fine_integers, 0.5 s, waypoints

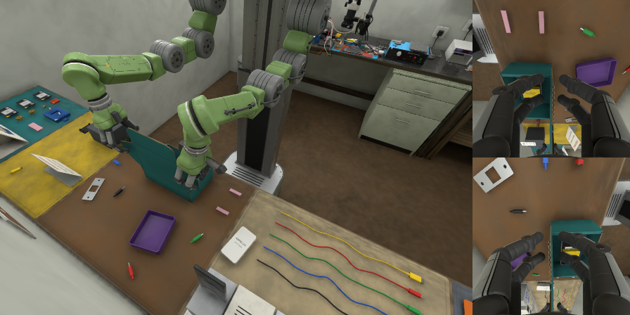R 638 -175 166, 0 20 -98, -100 1 1, 22, tips 18 -19 146, 18 19 146, -18 19 146, -18 -18 146. L 639 102 167, 0 -21 -98, 100 -1 0, 22, tips 18 19 146, 18 -19 147, -18 -19 147, -18 19 147. Base. Camera 935 410 712, -59 -32 -74, -50 87 2
63775,-17494,16567,-21015,21291,2231,2173,1844,-1885,14645,1842,1889,14623,-1842,1882,14631,-1842,-1837,14626,63896,10219,16708,21179,20975,-2275,2182,1842,1897,14645,1842,-1884,14678,-1842,-1861,14669,-1842,1858,14664,0,0,0

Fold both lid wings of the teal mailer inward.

63413,-17474,16620,-20036,22305,2414,1006,1844,-1145,14649,1842,1337,14629,-1842,1330,14637,-1842,-1285,14632,63699,10114,16650,20254,22165,-2423,786,1842,1152,14646,1842,-1090,14687,-1842,-1167,14678,-1842,1164,14673,8,4,2
